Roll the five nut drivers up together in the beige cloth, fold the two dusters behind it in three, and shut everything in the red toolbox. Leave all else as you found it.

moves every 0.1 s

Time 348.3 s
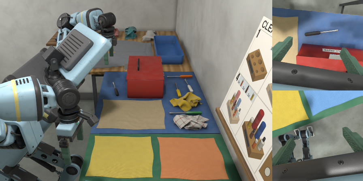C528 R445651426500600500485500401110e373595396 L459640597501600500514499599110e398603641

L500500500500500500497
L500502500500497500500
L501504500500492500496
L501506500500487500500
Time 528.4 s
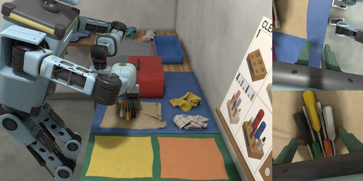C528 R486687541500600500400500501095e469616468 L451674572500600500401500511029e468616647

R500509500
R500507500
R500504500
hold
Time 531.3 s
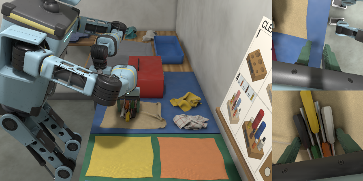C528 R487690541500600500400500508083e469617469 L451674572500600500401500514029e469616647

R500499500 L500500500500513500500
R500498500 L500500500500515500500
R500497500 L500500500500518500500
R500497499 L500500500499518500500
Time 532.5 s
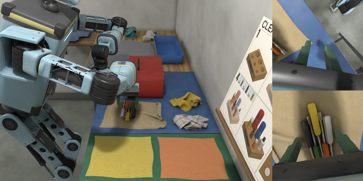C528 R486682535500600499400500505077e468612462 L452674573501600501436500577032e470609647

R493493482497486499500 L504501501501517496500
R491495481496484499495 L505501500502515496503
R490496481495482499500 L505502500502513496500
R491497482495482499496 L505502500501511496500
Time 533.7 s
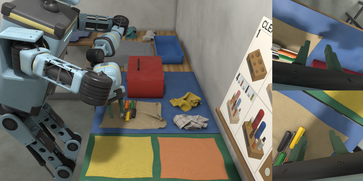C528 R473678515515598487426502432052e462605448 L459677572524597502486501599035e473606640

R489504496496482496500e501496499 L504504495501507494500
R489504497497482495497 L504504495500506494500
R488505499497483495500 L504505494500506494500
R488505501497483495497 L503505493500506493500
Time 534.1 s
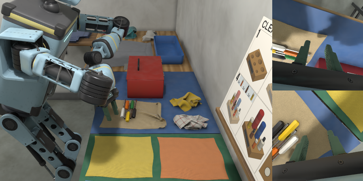C528 R469680514524596487444503417045e462604448 L460679570532595501495501600035e474607636

R487506502497483495500 L504506493500505493500
R487506503497483495497 L504506494500504493500e502501487
R488506503497484496500 L503505494500504493500
R489506502498486496500 L503504494500504494500
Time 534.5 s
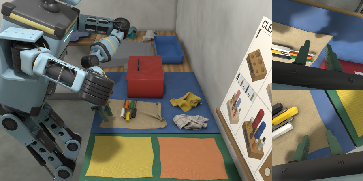C528 R464683515534594490467502406039e463606450 L462681567541591498502501600035e475608631

R491506502498487496500 L503504495500504495500
R492505502498488497497 L503504495500504495500
R493503502499491497500 L502503496500503496500
R494502501499493498500 L502502497500502497500
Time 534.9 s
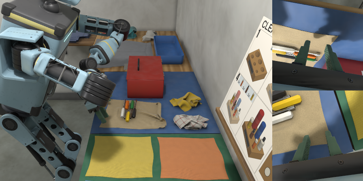C528 R459685516541591495487501401036e464608451 L463683564549587495509500600035e475609628

R497501500499496499500
L500501499
hold
hold
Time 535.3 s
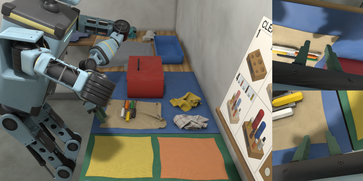C528 R459685516542591496491500400036e464609452 L463683564550587495509500600035e475609627

R500503501 L500502500
R500506501 L500505500
R500507501 L500507500
R500507501500500500497 L501507500
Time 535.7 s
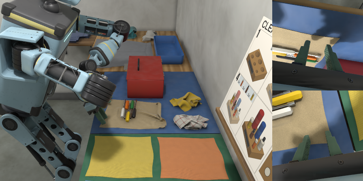C528 R459687516542591496490500400036e464610452 L463685564550587495509500600035e475610627

R500506501 L501506500
R500506500 L501506500500500500497
R500505500 L500505499500500500497
R500504500 L500504499
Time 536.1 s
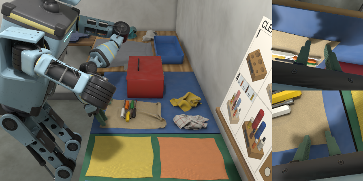C528 R459690516542591495490500400033e464612453 L464688564550587495509500600032e474612627

L500502500
hold
hold
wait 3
R500502501500500500494 L500501500500500500495
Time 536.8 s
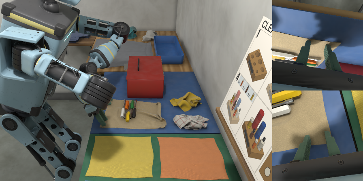C528 R459690516542591496490500400033e464612453 L464688564550587495509500600032e474612627

L500501499
R500502502500500500492 L500501498500500500495
R500502503 L500501497
R500502503500500501497 L500501497500500500495
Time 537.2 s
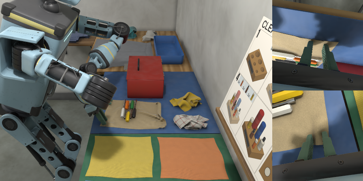C528 R459690517543590496491500400021e464612454 L464688563550587495510500600022e474612626

R500502503 L500501497
R500502502501500500494 L500501497500500500496
R500502502 L500501497
R500502502500500500497 L500501497500500500495
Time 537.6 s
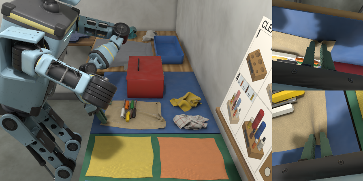C528 R459690518542590496491500400013e464612455 L463688562550586495510500600014e474613625

R500502503 L500501497
R501502503500500501497 L500501497500500501497
R501502503 L500501497
R501502503500500500500 L500501498500500500505
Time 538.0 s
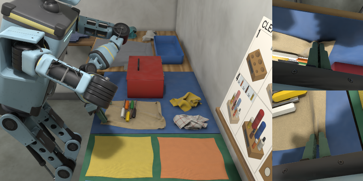C528 R459690520542591496491500400008e465613456 L463688560549587495509500600003e474613624

hold
hold
L500501499500500500495
hold
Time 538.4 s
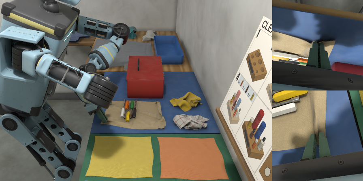C528 R459690520542590496491500400008e465613457 L463688560550587495509500600002e474613623

hold
R500502501
hold
hold
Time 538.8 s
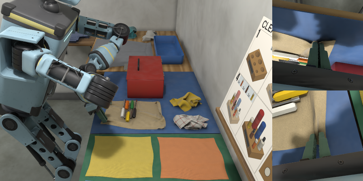C528 R459690520542590496491500400008e465613457 L463688560550586495509500600002e474613623

hold
hold
hold
hold
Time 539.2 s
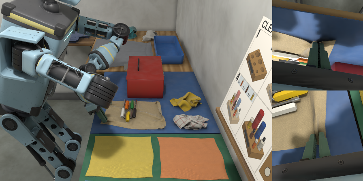C528 R459690520542590496491500400008e465613457 L463688560550586495509500600002e474613623

hold
hold
hold
hold
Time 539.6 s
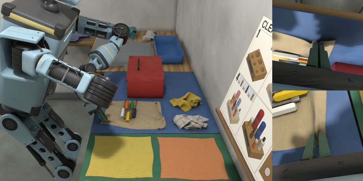C528 R459690520542590496491500400008e465613457 L463688560550586495509500600002e474613623

hold
hold
hold
hold
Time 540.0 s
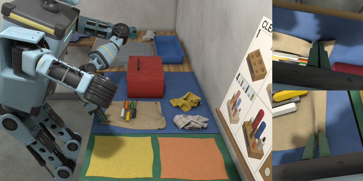C528 R459690520542590496491500400008e465613457 L463688560550586495509500600002e474613623

hold
hold
hold
hold
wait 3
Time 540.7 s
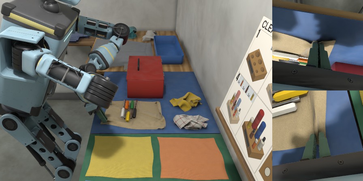C528 R459690520542590496491500400008e465613457 L463688560550586495509500600002e474613623

hold
hold
hold
hold
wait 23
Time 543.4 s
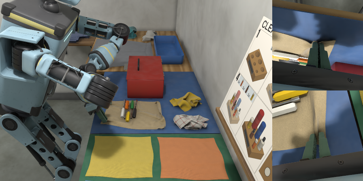C528 R459690520542590496491500400008e465613457 L463688560550586495509500600002e474613623

R501498500500500503500 L501497500500500503500
R502494500500500505500 L503492500501500506500
R503489500501500507500 L504488500501500507500
R503487499501500509500 L504486500501500508500
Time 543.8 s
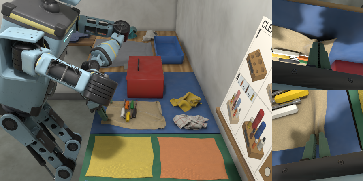C528 R460686520535594497491500400008e465609455 L464685560543590496509500600002e475610625

R505486499500500510500 L505486500501500510500
R506486499500500510500e499478492 L507486500501500511500
R508486499501500511500e497479492 L509486500501500511500
R509487499501500511500e497481492 L510487500501500511500
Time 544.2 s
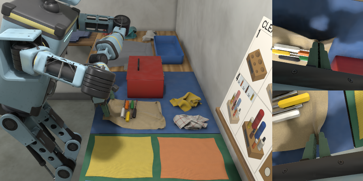C528 R462681520522597498491500400008e464600451 L467679560530595498510500600002e475603630

R510488499501500511500 L510488499501500511500
R510489500500500512500 L511489500501500512500
R508490500500500513500 L511490500501500513500
R505491500501500513500 L511491500501500513500
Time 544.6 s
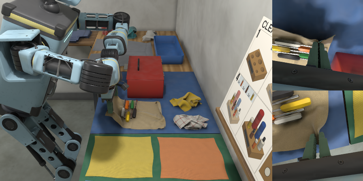C528 R466675520502600499491500400008e463595448 L472674560509600499510500600002e475600634

R506491500501500514500 L510492500501500514500
R509493500501500514500 L509494500501500514500
R512495501501500513500 L509495500501500513500
R514497500501500512500 L510497500501500512500
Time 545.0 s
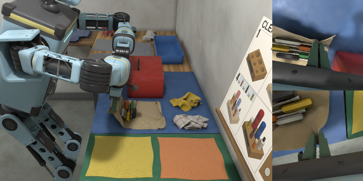C528 R470673520485599502491500400008e463594448 L475671560491600501510500600002e475600635

R515498500501500512500 L511498500501500512500
R515500500500500512500 L513500500501500512500
R515502500500500512500 L514502500502500512500
R515503499501500512500 L515503500502500512500
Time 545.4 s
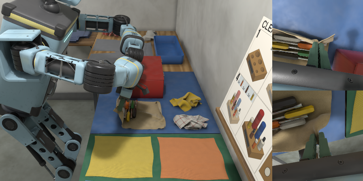C528 R477672520467594503491500400008e465596452 L481671560473596502510500600002e475603631

R514504499501500512500 L515505499501500512500
R514505500501500512500 L515506500501500512500
R513507500500500512500 L513507500502500513500
R512509500500500513500 L512509500502500513500
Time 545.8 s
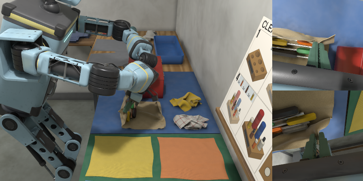C528 R483675520448585505491500400008e468601458 L487674560453588505509500600002e476608624

R511510500501500513500 L511510499501500512500
R510511499501500512500 L510511500501500512500
R508510499500500510500 L508510500501500510500
R506510500500500508500 L506510500501500509500
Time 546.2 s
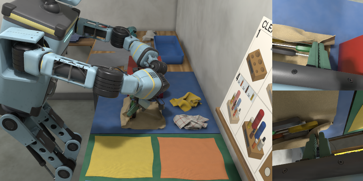C528 R487679519434575506491500400008e471609467 L491678560439579505509500600002e474614612

R505509500500500507500 L505509500501500507500
R504508500500500505500 L503508500501500505500
R502504500500500503500
R500501500
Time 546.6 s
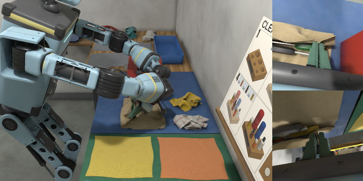C528 R488682519429571506491500400008e471613473 L492680560434575506509500600002e472617604

L500500500500500500500
hold
hold
hold
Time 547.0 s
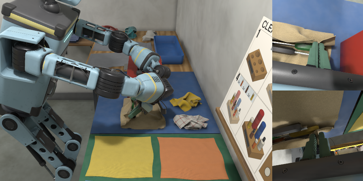C528 R488682519430571506491500400008e471613473 L492680560434574506509500600002e472617604

R502501500 L503501500
R505502500 L505502500
R506502500 L506503500
R506502500500500500512 L506503500500500500518
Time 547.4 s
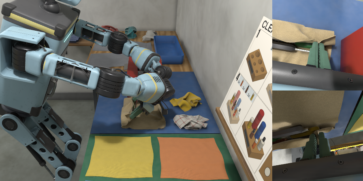C528 R490683519430571506491500400008e472613474 L494681560433574506509500600002e471618600

hold
hold
hold
hold
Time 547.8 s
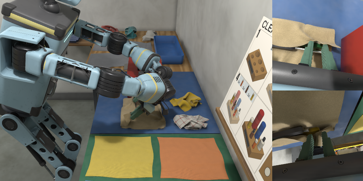C528 R491683519430571506491500400020e472614475 L495681560433574506509500600020e471618598

hold
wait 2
R505500500500500496500 L504500500500500497500
R509500500500500493503 L509500500500500494503
R513500500500500490500e501488496 L512499500499500492500
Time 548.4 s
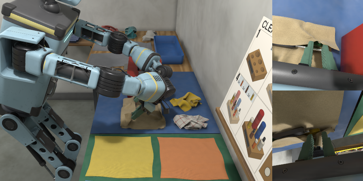C528 R492683519433574506491500400022e472612474 L497681560437577506509500600022e471617600

R515501500499500488503 L514500499499500491504
R517499499499500486500 L516499500499500489500
R519499498499500486503 L517499500499500488500
R522497497499499486500 L518497500499499487500
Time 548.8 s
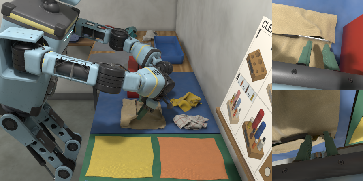C528 R500683519449586505491500400028e472607472 L503681560449586505509500600026e473613604

R523497496499498486500 L519497500499498487505
R523496495500498485500 L519496501499498487500
R524496495500498485505 L519496500499498486500
R525497495499498486500 L519497500499498486500
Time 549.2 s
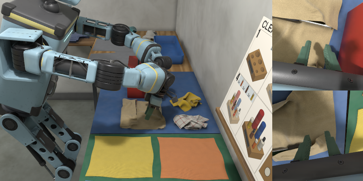C528 R508681517466594503493501400033e472603469 L510679560465594503507499600031e475609610

R525499496499497486500 L520499501499497486503
R525501498500497487500 L520502500499497487500
R523504498500498488500 L519505500499498488500
R520506499500499489500 L518506499499499489500e501495502
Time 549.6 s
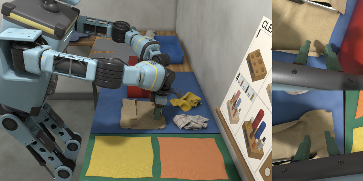C528 R520682515487599501497500400033e472601469 L520680560486599501503500600034e476607613

R518506500500499490500 L516506500500499490500
R515506500500498492500 L513505500500498492500
R512505501500498494500 L510505500500499494500
R507503501500499496500 L506503500
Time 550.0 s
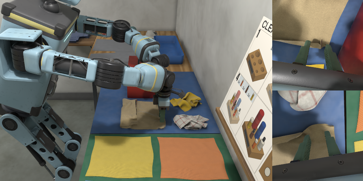C528 R527684515499600500500500400033e472602469 L526682560499600500501500600034e476606613

R503500500 L502501499500500499500
hold
hold
R500504500 L500504500
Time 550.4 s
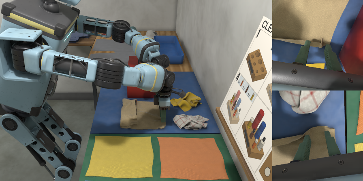C528 R527684515500600500500500400033e472602469 L526682560500600500501500600034e476606613

R500508499 L500507499
R500510498 L500510498
R500509498 L501509498
R499509499 L500509499
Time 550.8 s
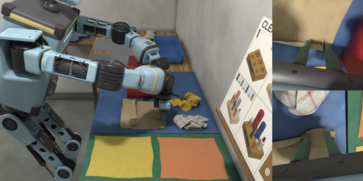C528 R527688514500600500500500400033e472604470 L526686559499600500501500600034e475608611

R500508499 L500508499
R500507499 L500506499
R500505499 L500504499
L500502499
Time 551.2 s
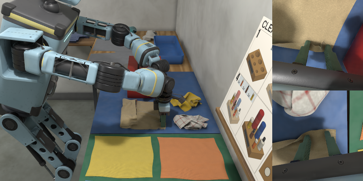C528 R527691514500600500500500400033e472606470 L526689559499600500501500600034e475610610

hold
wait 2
L500501500
R500501500500500500495 L500501500499500500494
R500501502 L500501499
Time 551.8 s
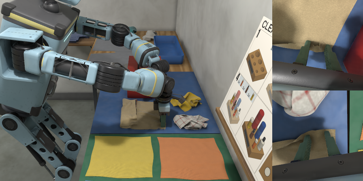C528 R527691514500600500500500400028e472606470 L526689559500600500501500600028e475610610

R500501503500500500494 L500501498500500500494
R500501504e502497505
R500501503500500500494 L500501498500500500494
R500501503
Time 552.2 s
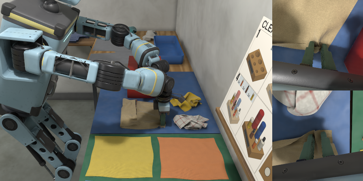C528 R527691515500600500500500400017e472605471 L526689558500600500501500600017e475610609

R501501503500501500494 L501501498500500500494
R501501504
R500501503500500501497 L500501498500500500497
R500501504 L500501498
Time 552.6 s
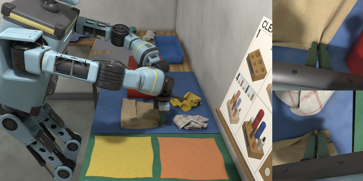C528 R527691517500600500499500400005e473605473 L526689557500600500501500600006e475610609

R500501503500500500495 L500501498500500500495
R500501503
L500501499
hold
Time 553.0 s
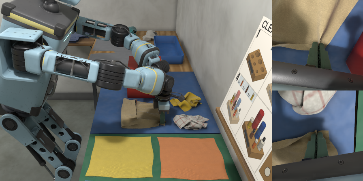C528 R527691518500600500499500400002e473605473 L526689557500600500501500600003e474610608

hold
R499495500500500499500 L499496500500500498500
R498488500500500497500 L498490500500500497500
R497482500500500495500 L497484500500500495500
